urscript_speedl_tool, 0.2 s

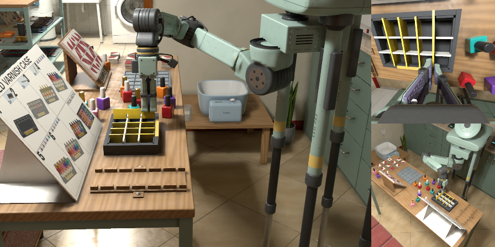R -104 487 1245, 1 99 -16, -4 16 99, 3. Base. Camera 562, 0 40 92, 100 -1 0

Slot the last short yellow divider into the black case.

speedl(in_tool([-0.005, 0.005, 0.014, 0.00, 0.00, 0.00]), a=5)
rq_move(255)
set_base([0.000, 0.000, 0.00])
